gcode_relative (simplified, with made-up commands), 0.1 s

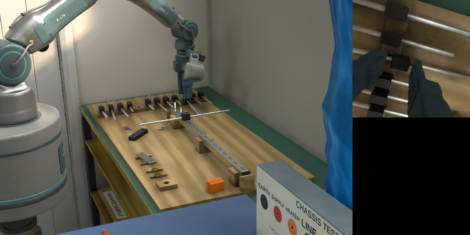R 645 294 57, 1 3 -100, 10 -99 -3, 37. Base. Camera 177 -1748 707, 19 92 -33, 97 -22 -5

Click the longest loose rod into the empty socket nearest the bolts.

G91 G1 X-0.6 Y1.4 Z-2.5
